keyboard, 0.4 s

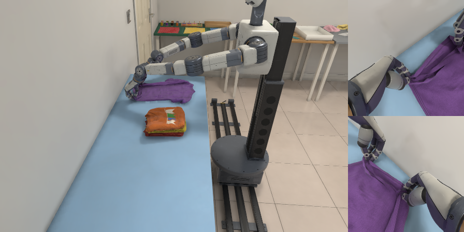R -235 778 1609, -13 97 -19, -95 -18 -27, 0, tips 16 42 122, 21 57 125, 4 55 124, -12 53 122, -27 55 109. L -254 786 1426, 15 99 8, 98 -14 -12, 0, tips 15 -43 122, 22 -56 125, 4 -55 124, -12 -51 122, -28 -53 110. Base. Camera 816, 0 55 84, 100 -1 0

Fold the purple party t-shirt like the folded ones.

R> d3 f10 s3 i1 l3
